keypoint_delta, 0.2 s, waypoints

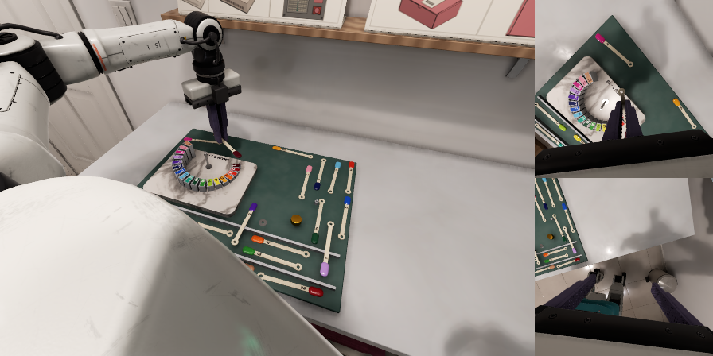R 286 202 1, 0 100 0, 73 0 -69, 128. L -129 397 541, 0 100 1, 79 0 62, 8. Base. Camera 503, 0 72 69, 100 0 0

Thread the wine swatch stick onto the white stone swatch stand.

R500500500 L493500469480501501520501496 B500500500
